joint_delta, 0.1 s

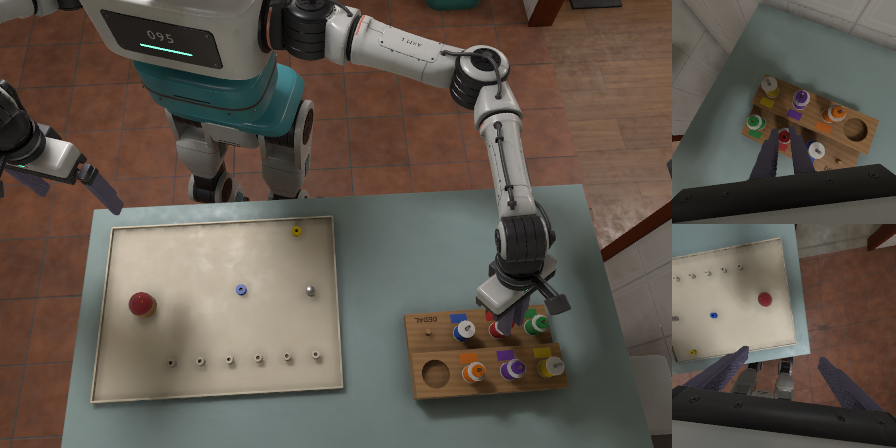R joints 110 22 -84 91 -71 103 -108, 435 -68 243, 0 0 -100, 0 -100 0, 128. L joints 103 86 -98 71 78 -79 -143, 431 711 114, 21 26 -94, 77 -63 0, 19. Torso joints 391. Base. Camera 691 455 1030, -37 -10 -92, -25 97 0

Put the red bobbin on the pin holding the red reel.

L497501499503498504505497
